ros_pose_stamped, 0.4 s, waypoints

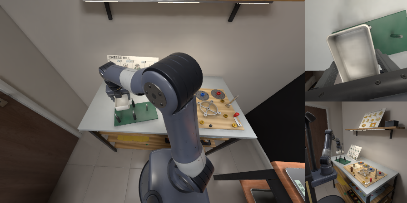R 417 361 191, 13 3 -99, 24 -97 0, 82. Base. Camera 16 157 679, 62 2 -78, 3 -100 0
pose: {position: {x: 0.4167, y: 0.3608, z: 0.1907}, orientation: {x: -0.991, y: -0.118, z: -0.069, w: 0.007}}
gripper: {position: 0.0816}
base: {forward: 0.0000, left: 0.0000, turn_left: 0.000}

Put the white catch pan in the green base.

pose: {position: {x: 0.4173, y: 0.3631, z: 0.1648}, orientation: {x: -0.991, y: -0.116, z: -0.069, w: 0.008}}
gripper: {position: 0.0768}
base: {forward: 0.0000, left: 0.0001, turn_left: 0.000}
